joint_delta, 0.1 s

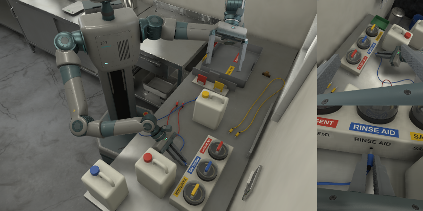R joints 55 8 -66 89 -155 62 36, 737 146 866, 62 44 -64, 58 -81 1, 12. L joints 75 66 -25 112 -85 91 32, 583 369 1285, 63 -44 -64, -34 -90 28, 128. Torso joints 693. Base. Camera 1197 -150 1899, -62 23 -75, 35 94 0

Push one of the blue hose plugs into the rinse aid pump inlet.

R504493501485503494495488 B500500500
